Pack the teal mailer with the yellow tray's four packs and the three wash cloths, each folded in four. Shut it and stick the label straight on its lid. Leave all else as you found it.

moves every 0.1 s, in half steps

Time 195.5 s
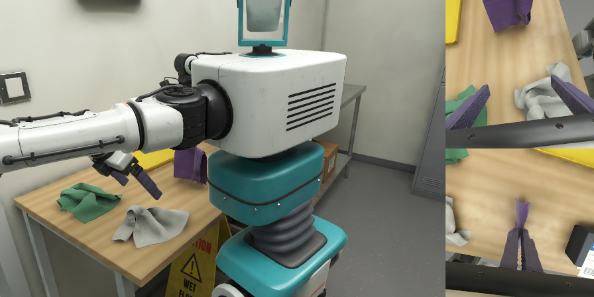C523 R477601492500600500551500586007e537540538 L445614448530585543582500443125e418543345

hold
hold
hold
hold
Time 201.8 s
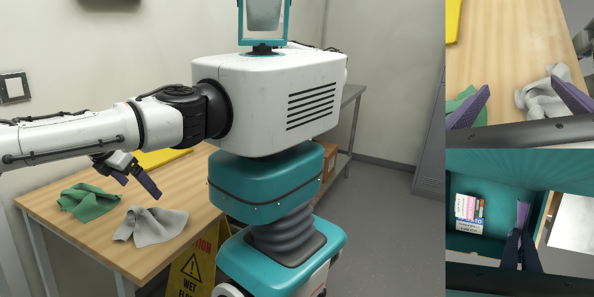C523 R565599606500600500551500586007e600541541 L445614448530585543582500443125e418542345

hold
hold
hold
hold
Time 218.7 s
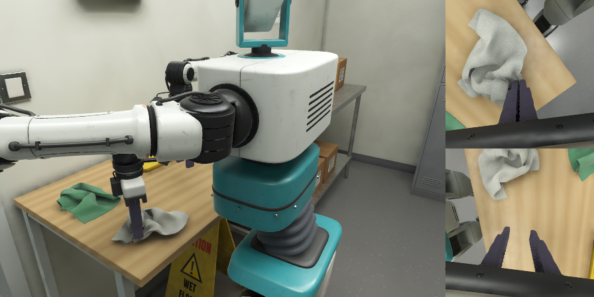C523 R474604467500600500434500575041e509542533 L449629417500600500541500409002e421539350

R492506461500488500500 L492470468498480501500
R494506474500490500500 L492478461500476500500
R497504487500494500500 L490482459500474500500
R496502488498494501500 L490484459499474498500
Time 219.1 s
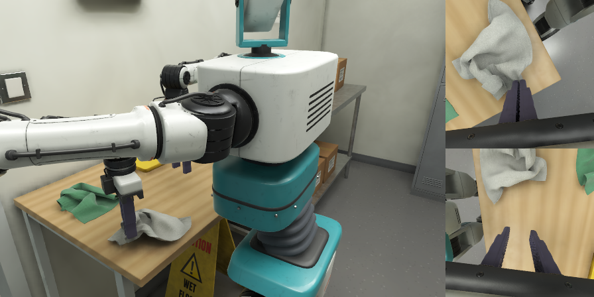C523 R472605462500600501429500571041e504543529 L447624410500600501554501416002e426537339

R495504481498492501500 L491486456497474500500
R492508471500488500500 L489488455498474501500
R489514460500484500500 L489490458500474500500
R488516456500484500500 L489494460500476500500
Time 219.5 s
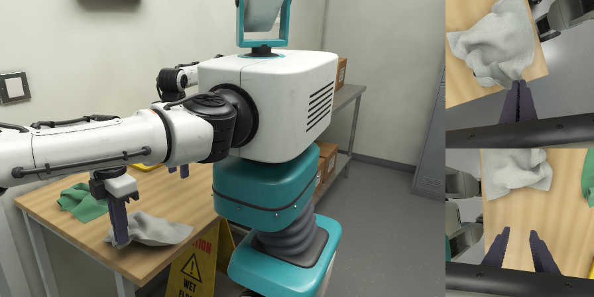C523 R470607455500600500423500564041e500544524 L444620399500600500572500430002e433538326

R489516460500486500500 L488498463500480500500
R491514469500490500500 L492498471500484500500
R492510478500494500500 L495500478497488500500
R496504488 L497500490
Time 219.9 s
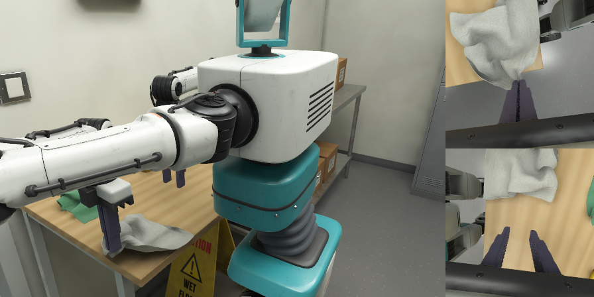C523 R468610449500600500418500557041e495546518 L442620393500600500579500439002e439540319

L499500498500498500500
R500500500
L500500500
R500502497
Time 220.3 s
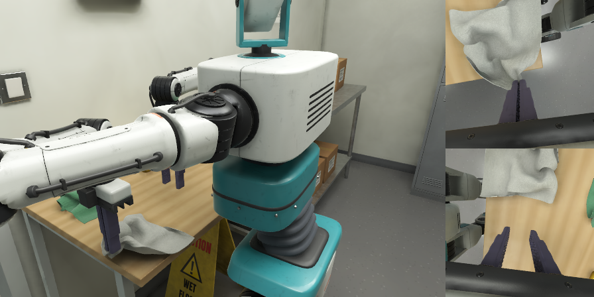C523 R468610448500600500418500557041e495546517 L442620393500600500580500440002e439540319

R500508490
R498514478500502500500
R498524463500504500500
R498532453500506500500
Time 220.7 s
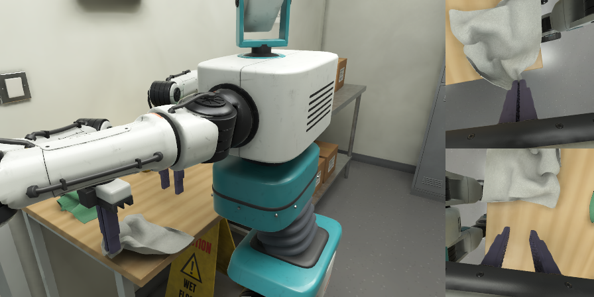C523 R468613443500600500419500558041e493548513 L442620393500600500580500440002e439540319

R498534450498506501500
R498532450498506501500
R497532448500506500500
R496532450500504500500
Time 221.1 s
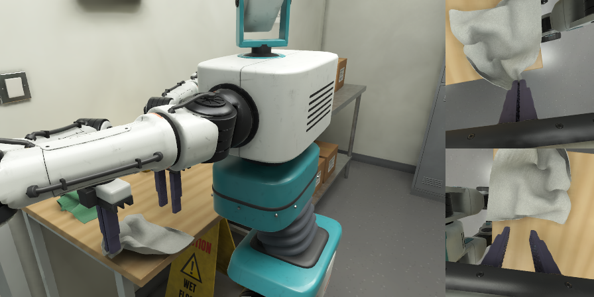C523 R467621432500600500422500562041e488552503 L442620393500600500580500440002e439540319

R499532457498504501500
R499532470e492510471
R499532483500502500500
R499530493
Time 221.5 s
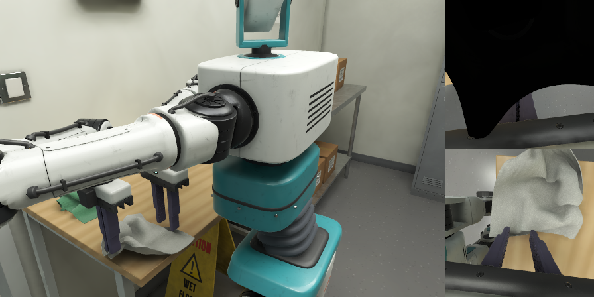C523 R467628425500600501423500564041e486555497 L442620393500600500580500440002e439540319

R500530497
R499528498
R500524497
R500518497
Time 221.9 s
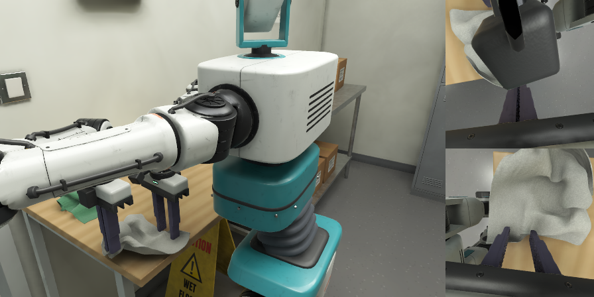C523 R467634424500600500423500564041e487558496 L442620393500600500580500440002e440540318

R500508500
hold
hold
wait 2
R496502508 L498500507
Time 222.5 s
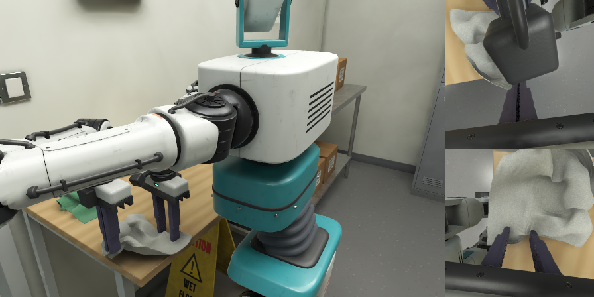C523 R467635424500600500423500564041e487559496 L442620393500600500580500440002e440540318

R493502516 L494500515
R490502526 L489500522500502500500e480488523
R488502533 L487500528e476484527
R486502537 L488500530500502500500
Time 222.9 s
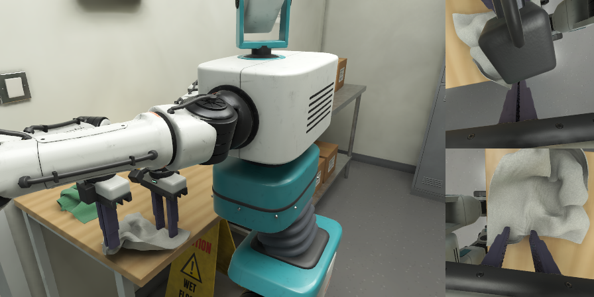C523 R465635427500600500423500564040e488558499 L441620396500600500580500439002e435538324

R486502537 L488500530
R486502537 L485500530
R486502537 L485500530500502500500
R483502537 L488500530
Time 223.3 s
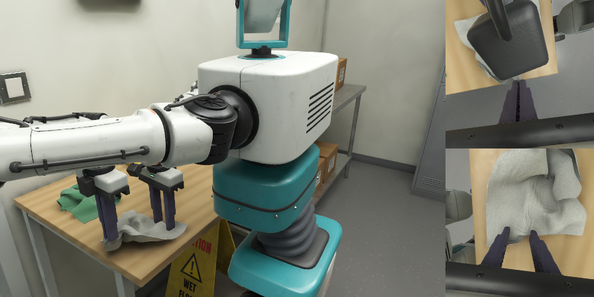C523 R462635436500600500423500564040e490558505 L437620404500600500579499438002e430536331

R483502537 L488500530501502502500
R485502535 L485500530
R486502537 L485500530500502500500
R486502537 L488500530
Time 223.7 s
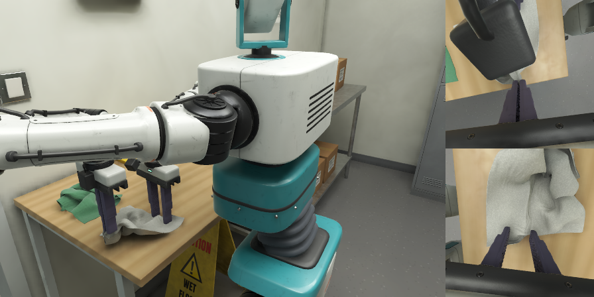C523 R459635442500600500423500564040e492557510 L435620409500600500578500438002e426535338

R485502535 L488500530500502500500
R487502528e507490515 L489500524
R492502522 L493500516
L496500508
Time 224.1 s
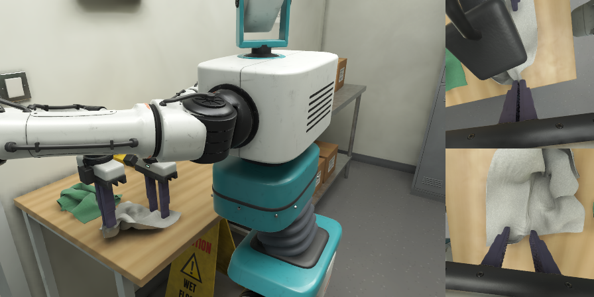C523 R456635449500600500423500564040e494556513 L433620416500600500577500436002e424535343

R499502506
hold
hold
R501494502
R501482502
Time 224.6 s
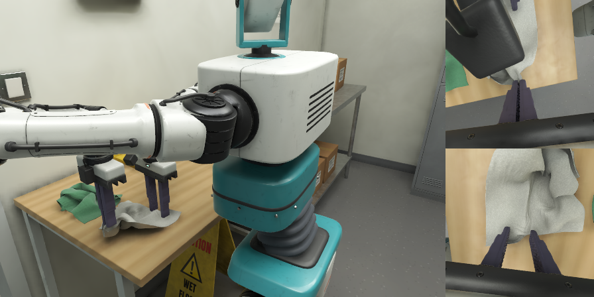C523 R456635450500600500423500564041e494555514 L432620416500600500577500436002e424535344

R501470502
R506462501
R514460499
R522464495
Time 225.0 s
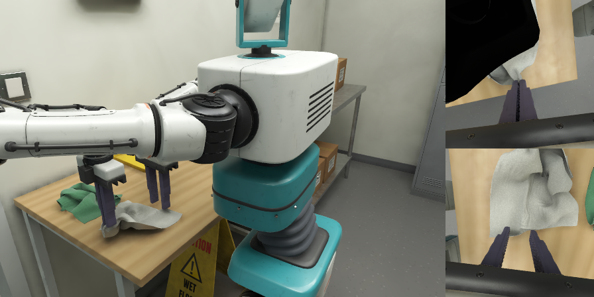C523 R457627450500600500423500564041e494552515 L432620416500600500577500436002e424535344

R526468494
R526468494
R522474495
R515484496
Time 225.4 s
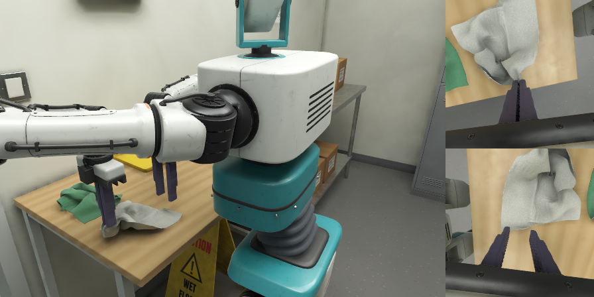C523 R463620449500600500423500564041e495549517 L432620416500600500577500436002e424535344

R507492499
hold
R500500500
hold
R500502497
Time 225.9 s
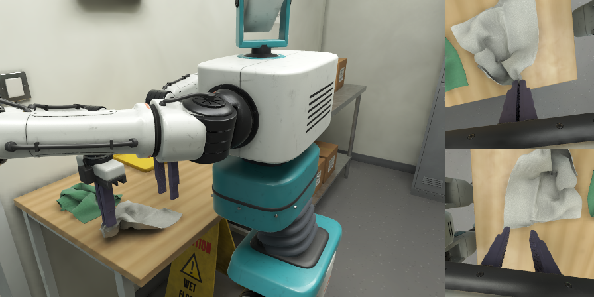C523 R464619448500600500423500564041e495548517 L432620416500600500577500437002e424535344

R503510495500494500500
R507522492500488500500
R511536488500482500500
R513546487500478500500
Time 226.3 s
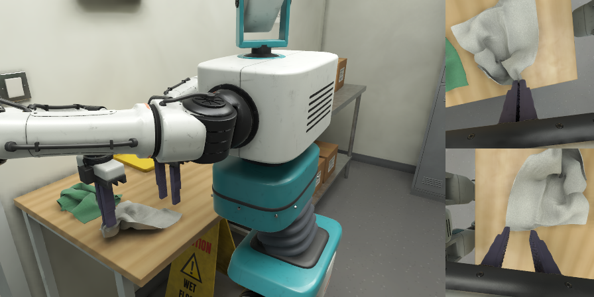C523 R465622447500600500419500559041e494551516 L432620416500600500577500437002e424535344

R510546490500484500500
R505542496
R502534499498498501500
R500528500
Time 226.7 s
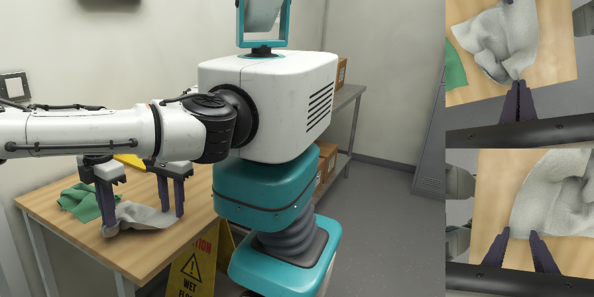C523 R467632445500600500414500551041e495556514 L432620416500600500577500436002e424535344

R500520500e500500500
R500510500e499498498
hold
hold
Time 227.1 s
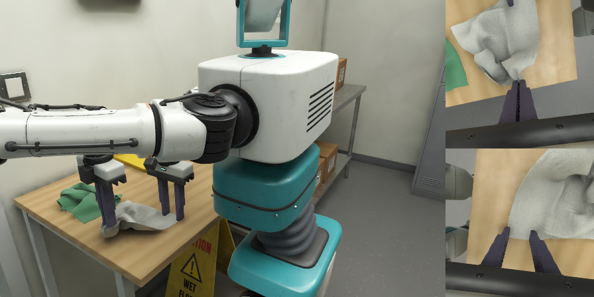C523 R467635445500600500414500551041e495556514 L432620416500600500577500436002e424535344

R500506500
hold
R500506500500500500495
hold
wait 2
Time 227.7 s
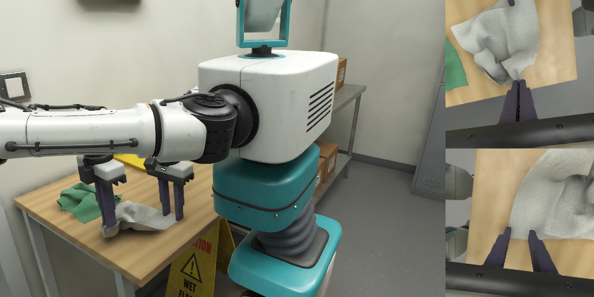C523 R467635445500600500414500551036e495556514 L432620416500600500577500436002e424535344

hold
hold
R500506500500500500493
hold
R501506502502500499494
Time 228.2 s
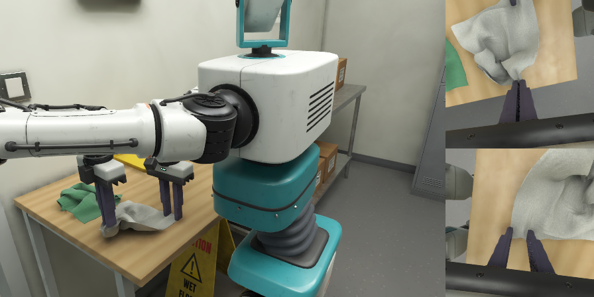C523 R466635445500600500414500551029e495556514 L432620416500600500577500436002e424535344

hold
hold
R501506502499500498494
hold
